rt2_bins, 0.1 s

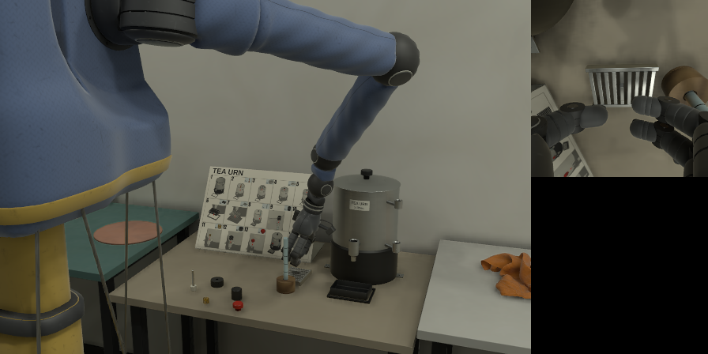R 774 -162 61, 0 30 -95, -100 1 0, 25, tips 0 -24 158, 15 23 160, -15 23 160. Base. Camera -774 -906 779, 85 46 -26, 48 -88 -1

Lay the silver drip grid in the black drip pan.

0 127 128 127 128 128 130 214 128 128 128 128 128 128 128 128 128 128 128 128
